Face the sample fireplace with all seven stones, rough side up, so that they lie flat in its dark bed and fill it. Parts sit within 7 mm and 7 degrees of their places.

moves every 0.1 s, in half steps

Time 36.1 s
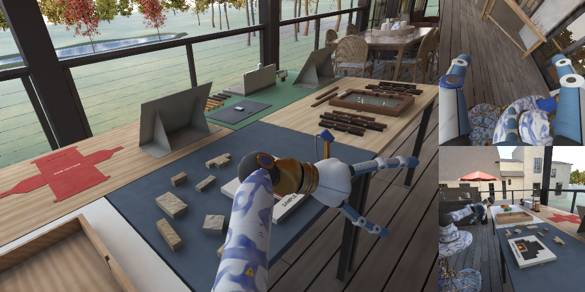C528 R568588354594531511516484403142t500418647i571541647m429541647e498596272

hold
R500496500
R500486500e500486500
R500472500e500472500
R500460500e500460500
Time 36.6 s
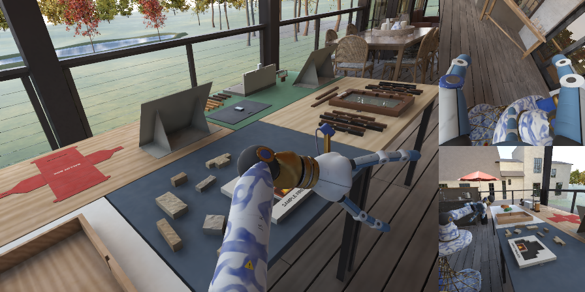C528 R568583354594531511516484403142t500418647i571541647m429541647e498593272

R500450500e500454500
R500446500e500452500
R501454502e500456500
R500462500e500462500
R502462499e500464500
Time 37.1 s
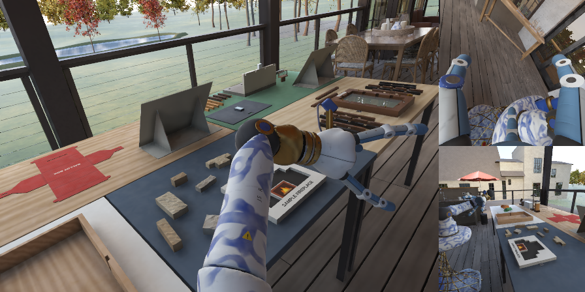C528 R568571354594531511517484403142t500418647i571541647m429541647e498581272

R502462499e500464500
R500466500e500464500
R500462500e500462500
R500460500e500460500
R501460502e500460500
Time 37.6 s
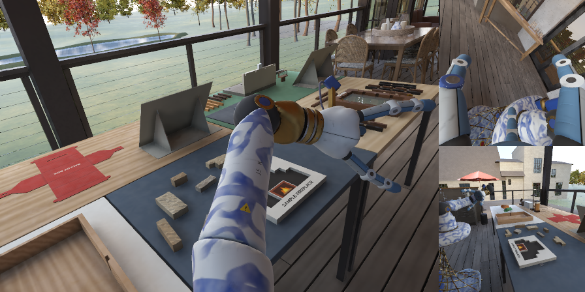C528 R568561354594531511516484403142t500418647i571541647m429541647e498571272

R500466500e500464500
R500464500e500464500
R500466500e500464500
R500474500e499470498
hold
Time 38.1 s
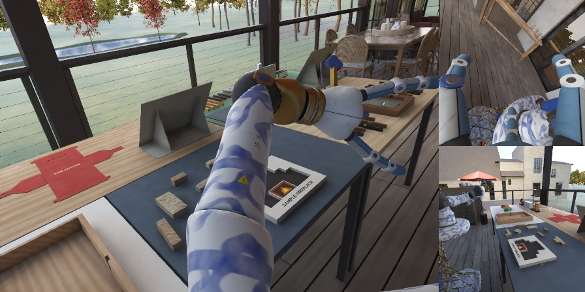C528 R568552354594531511516484403142t500418647i571541647m429541647e498562272

hold
hold
hold
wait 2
B503498500
B509494500
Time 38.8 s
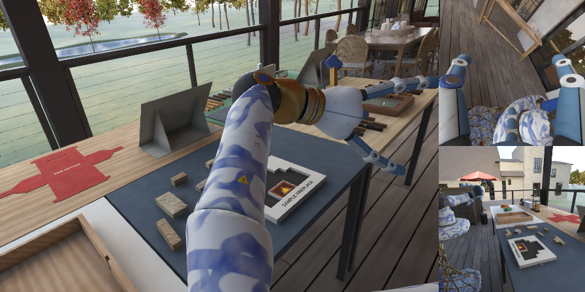C528 R568553354594531511516484403142t500418647i571541647m429541647e498562272

B516489500
B522484500
R501500502 B527480500
B532476500
B537473500
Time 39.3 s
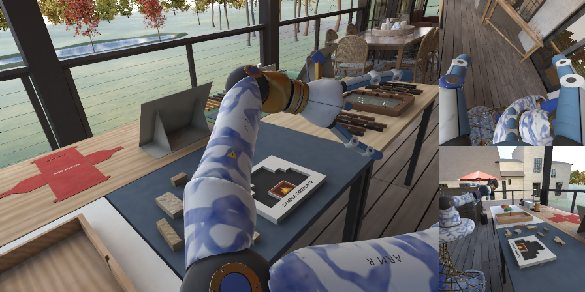C528 R566553369594531511517484403142t500418647i571541647m429541647e495562287

B541471500
B543469500
B544468501
B545468501
B545468500
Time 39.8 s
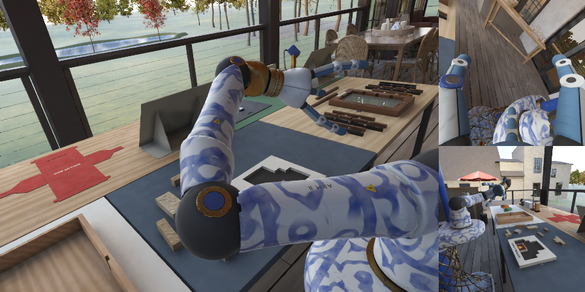C528 R561553397594531511517484403142t500418647i571541647m429541647e490562315

B544468500
B541470500
B539472500
B535476500
B530479500
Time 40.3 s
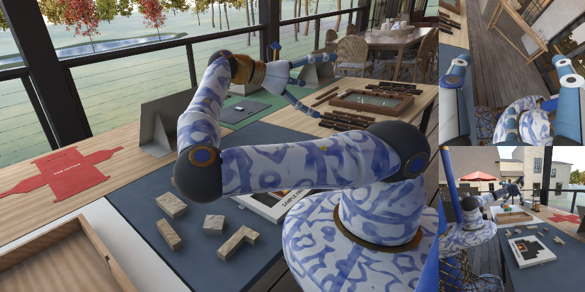C528 R556553424594531511517484403142t500418647i571541647m429541647e486561341

B524483500
B518486500
B512491500
hold
hold
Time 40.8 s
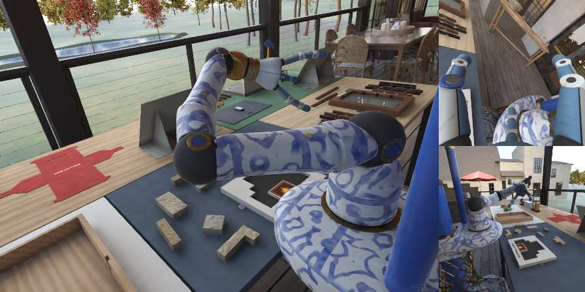C528 R554553434594531511517484403142t500418647i571541647m429541647e484561352

hold
hold
hold
hold
R483498514493492515500t500502500i499499500m501499500
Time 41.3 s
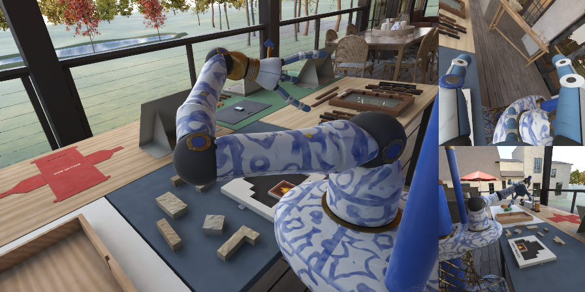C528 R554553434594531511517484403142t500418647i571541647m429541647e484562351

R465498530488484531500t500507500i494497500m506497500
R458498537485482538500t500512500i490494500m510494500
R455500540483480539500t500511500i490495500m510495500
R453502541483476539500t500509499i491495499m509495499
R454502543486472539500t500506500i491495500m509495500
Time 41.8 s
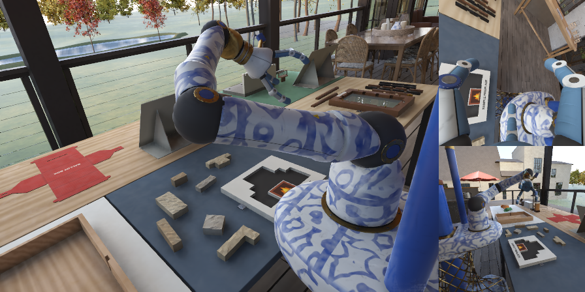C528 R543553443577561519539480410120t500432647i559534647m441534647e488540354

R454504543489472540500t500505500i492495500m508495500
R454506543491470539500t500505500i496497500m504497500
R453510544492468537500t500506500i497498500m503498500
R450514543491466536500t500504501i489494500m511494500
R449518546491464536500t500498500i499500500m501500500
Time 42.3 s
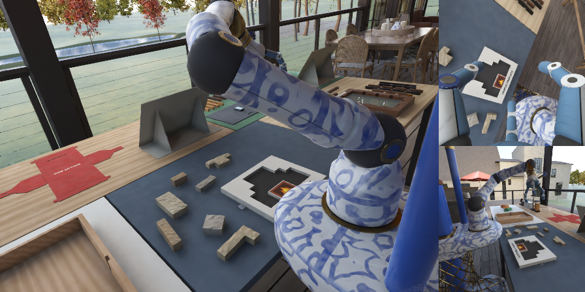C528 R529556455545584529567490427100t500440647i549528647m451528647e497520357

R449522549491464536500t500501500i501501500m499501500
R446528548493464535500
R443536551494460533500
R441544555498460531500
R441552555498460528500
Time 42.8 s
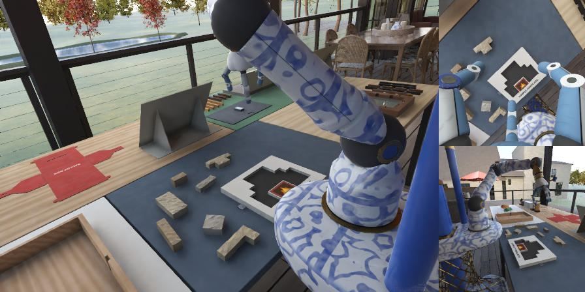C528 R513565469508594532588508454101t500441647i550529647m450529647e508507367

R439562556497460524500
R441570555496462518500
R444576552487466507500
R444582550480468497500
R449590546477472489500
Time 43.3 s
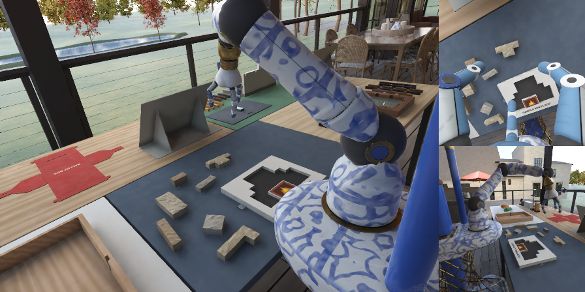C528 R497583483489597521598515484101t500441647i550529647m450529647e509511389

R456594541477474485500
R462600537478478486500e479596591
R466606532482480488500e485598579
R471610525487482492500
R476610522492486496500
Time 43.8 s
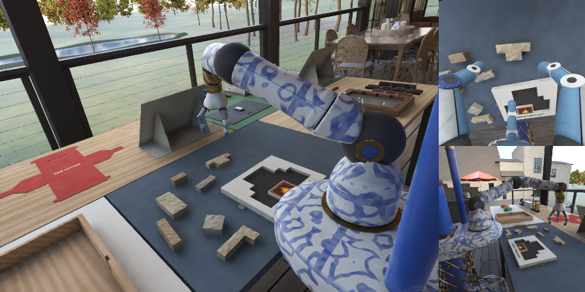C528 R486609492499600502600501502101t500441647i550529647m450529647e504535412

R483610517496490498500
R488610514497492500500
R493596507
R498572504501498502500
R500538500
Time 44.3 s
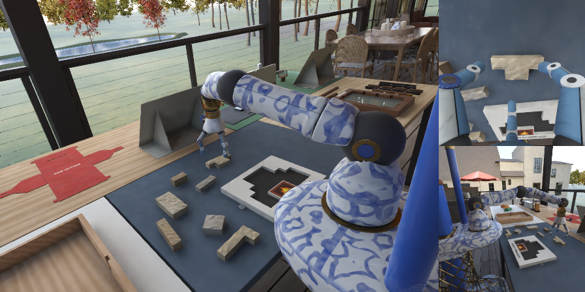C528 R483634495500600500600500509101t500441647i550529647m450529647e505550419

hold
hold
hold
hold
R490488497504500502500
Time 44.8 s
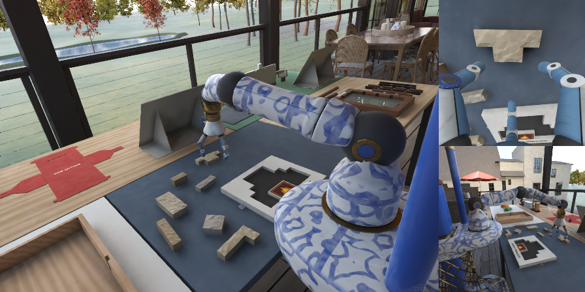C528 R483636495500600500600500509101t500441647i550529647m450529647e504551419

R477478492505500504500
R456488483504502502500e482502478
R440508481
R447526484496502498500
R469532490495502496500
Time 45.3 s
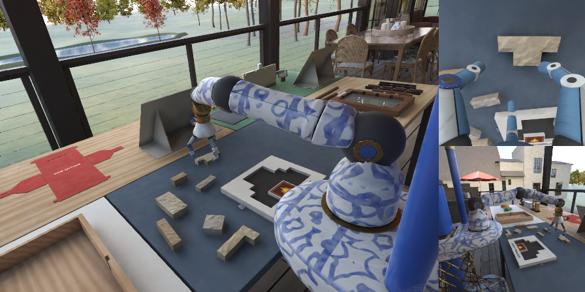C528 R472635491499600502600501508101t500441647i550529647m450529647e502554416

R486522498
R493508497
R499500498498500501500
hold
hold
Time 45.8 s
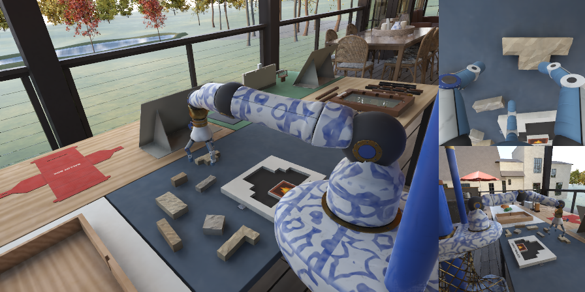C528 R470638490500600500600500507101t500441647i550529647m450529647e502557418

hold
B506493500
B514482500
B521474500
B522473500
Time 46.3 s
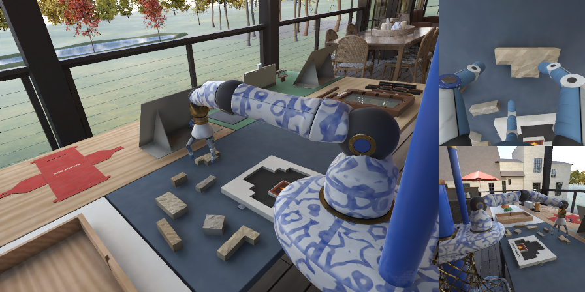C528 R471639499500600500600500507101t500441647i550529647m450529647e503557426

B517479500
hold
hold
hold
hold
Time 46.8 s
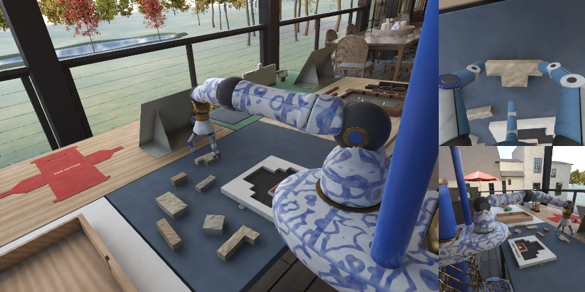C528 R471638505500600500600500507101t500441647i550529647m450529647e504557433

hold
hold
hold
hold
R496510505
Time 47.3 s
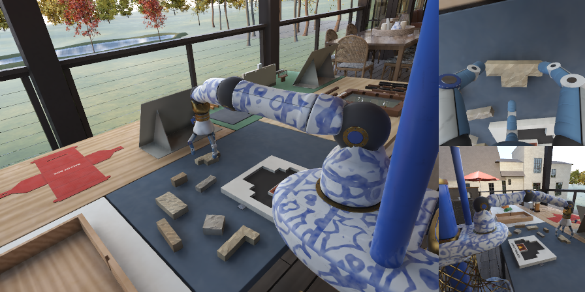C528 R471638505500600500600500507101t500441647i550529647m450529647e504557433

R493522507t500503500i498499500m502499500
R495532506t500505500i496498500m504498500
R497532502501498502500
R500524500t500503500i496498500m504498500
R500512500t500502500i496497500m504497500
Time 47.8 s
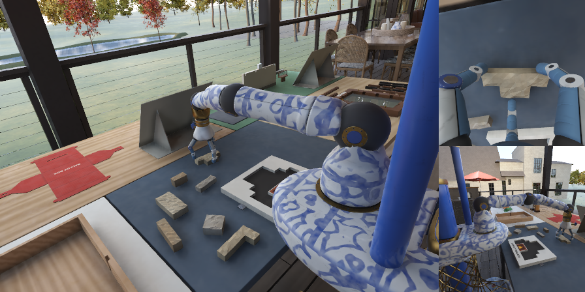C528 R470645506500600500600500508092t500446647i547527647m453527647e505563435

Ri496497500m504497500
Rt500502500i496497500m504497500
R500500500t500503500i496498500m504498500
Rt500504500i500501500m504498500
Rt500504500i501501500m504498500
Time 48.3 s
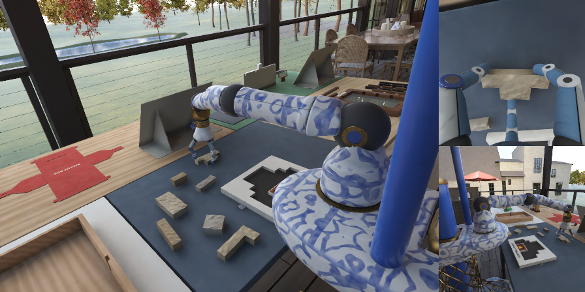C528 R470646506499600500600501508082t500449647i543524647m459524647e505563436

Rt500505500m500500499
hold
Rt500500499i499500500m501499500
Rt500503499i493497499m508495499
Rt500508499i487493498m514491498
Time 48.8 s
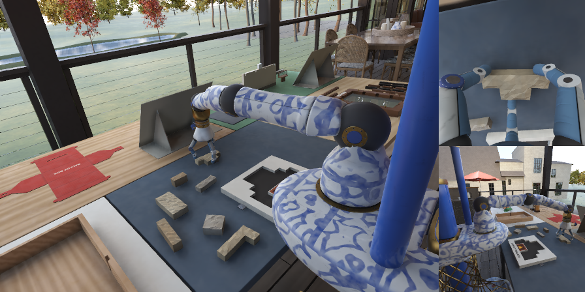C528 R470646506499600500600501508081t500452646i543524647m459524646e505563435

Rt500512498i484491497m517490496
Ri486494498m517490497
Rt500513498i487497498m520488496
Ri488500498m519488496
hold
Ri487501498m518487496
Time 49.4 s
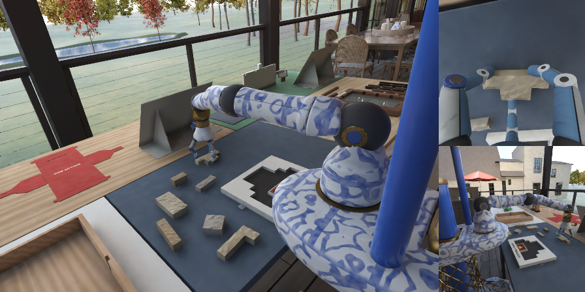C528 R470646506499600500600501508071t500458646i537518646m460524646e505563436

R500498500
R502486499
R504472495500494500500t500508499i487502499m519486496
R513462483504478502500
R522458469508460504500
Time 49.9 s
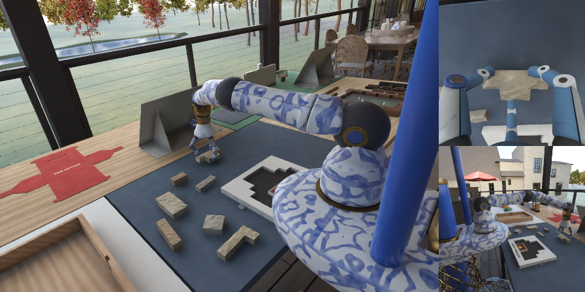C528 R472641504498600502598502519071t500458646i535519646m458523647e503557432

R531462458515444507500
R537468452521436509500t500509498i489494497m521489496e483396424
R540476447529434509500
R544480444533432508500
R545482443534430503500i488499497
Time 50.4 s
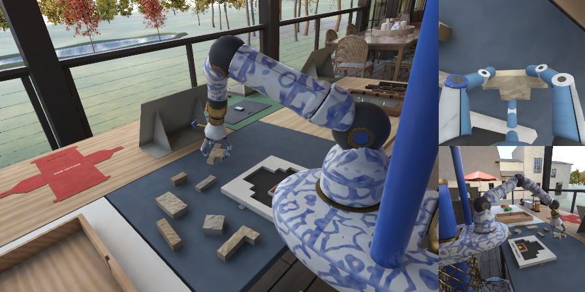C528 R482634492483596521570497571068t500460646i535515646m459524647e502529415

R547484442532430497500i489502498m520487496
R547488442529428489500
R548488444523426481500e563436502
R547488445518424477500e553450499
R545492443514424475500i489503498m520487495e552458500
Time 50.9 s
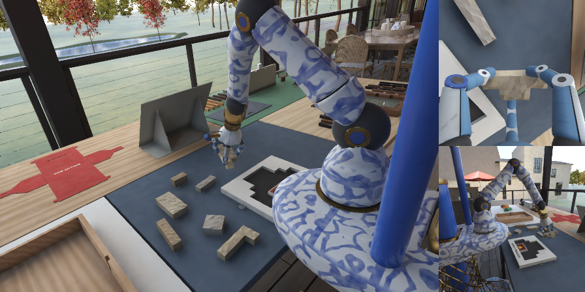C528 R493631477477593529510472596068t500460646i534515646m458524647e519507413

R547494445513424473500
R547496445511424475500
R545498443513424476500
R547498445511424477500
R546500447504428475500i489504498
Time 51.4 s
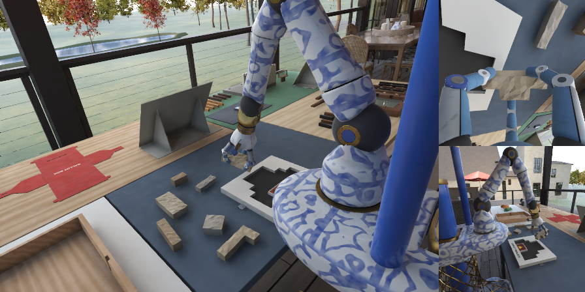C528 R505630463480594527447467578068t500460646i534516646m457523647e537498417

R542504448499432474500
R537506449493432473500
R542506453489430471500
R542508453483428470500
R540512452480430472500e467512484
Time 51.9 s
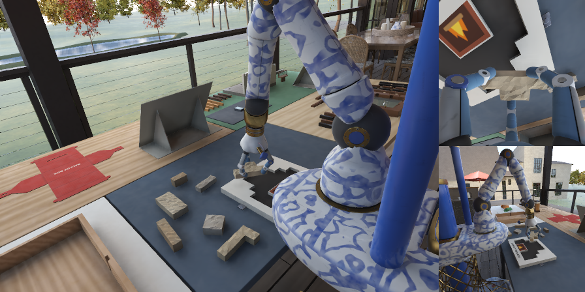C528 R516631448493599508403491523068t500461646i533517646m457524647e531497408

R539516455483434480500e480510500
R537520459489440488500
R528526467495452493500
R520530476498466497500
R511522487499482498500t500506499i489504498m521486495
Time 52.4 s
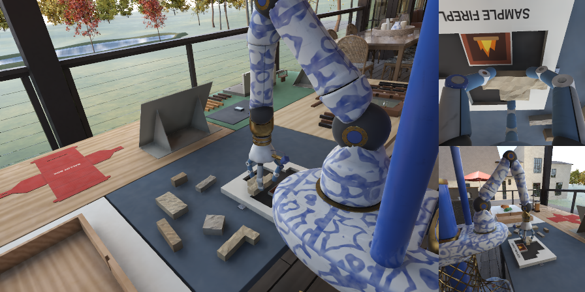C528 R524638439500600500402500479068t500461646i533517646m457524647e530499412

hold
hold
Ri492496498m523489496
R500498500
R502500499501500502500
R504504499501498502500t500507498i489500498m520488495
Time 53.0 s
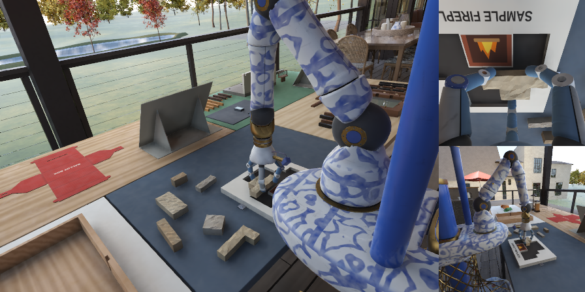C528 R524639439500600500402500478067t500460646i535514645m459524647e530499413

R507506503500498503500
R507506503500498503500i488502498m519486495
R504506502501498502500
R500508500
R499508498
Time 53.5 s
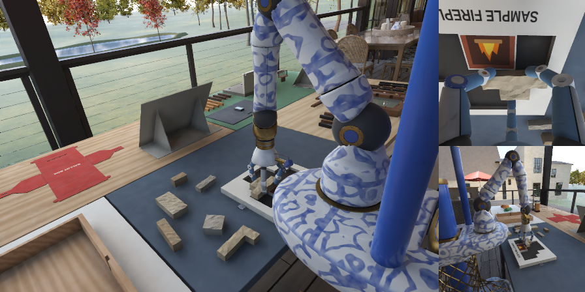C528 R525641439499600501403499476067t500460646i534515645m458524647e532501417

R499508498501502502500
R498506497
hold
Ri489503498m519487496
hold
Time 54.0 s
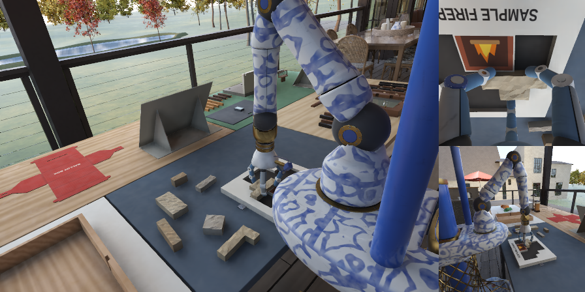C528 R525643439498600501403499477067t500460646i533515645m457523647e532501419

R500500500t500507499i492499498m518488496
Rt500503499i496501499m508495499
Rt500499500i501500500m501500500
Rt500499500i501501500m499501500
Rt500498500i502501500
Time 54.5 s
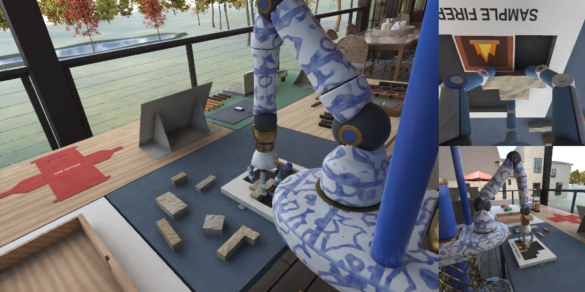C528 R525643439498600501403499477070t500459646i534515645m455524647e532502420

R500500500t500498500i502502500m499500500
Rt500496500i504503500m498501500
Rt500491501i510508501m494505500
Ri509508501
Ri507507501m498503500
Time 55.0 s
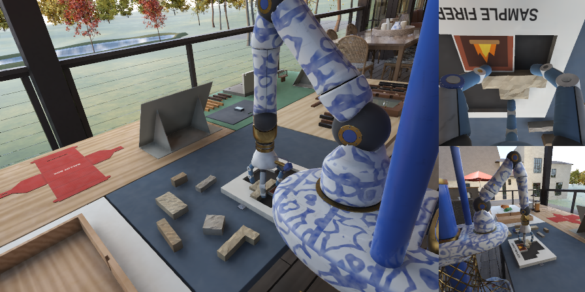C528 R525643439498600501403498477087t500450647i542522646m450528647e532502420

Rt500497500m502500499
Ri501502500m504498499
Rt500499500m504498500
hold
hold
R496476501t500496500i504503500m497501500
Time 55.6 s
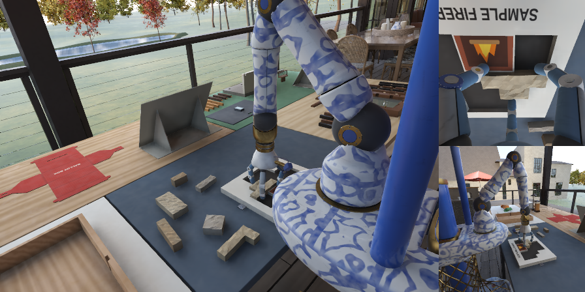C528 R525643439498600501403499477089t500448647i545526647m454527647e532502420

R483456500500498500500t500494500i506504500m495503500
R451456500505492504500i505503500
R422470501511486509500
R415482502517486517500
R424488500522488524500
